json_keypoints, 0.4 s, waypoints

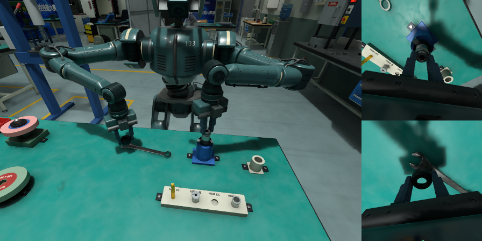R 383 -177 58, 1 1 -100, -61 79 0, 41. L 393 150 149, 1 0 -100, -55 83 -1, 24. Base. Camera 864 106 515, -81 -9 -58, -12 99 1
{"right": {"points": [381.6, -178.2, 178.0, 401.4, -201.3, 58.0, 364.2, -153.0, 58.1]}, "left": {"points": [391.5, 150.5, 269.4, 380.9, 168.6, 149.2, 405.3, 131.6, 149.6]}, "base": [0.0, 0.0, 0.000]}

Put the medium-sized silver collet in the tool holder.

{"right": {"points": [381.5, -178.4, 178.5, 397.9, -197.0, 58.5, 367.5, -157.6, 58.6]}, "left": {"points": [391.5, 150.5, 269.2, 377.6, 173.6, 148.9, 408.6, 126.6, 149.5]}, "base": [-0.1, -0.1, 0.000]}
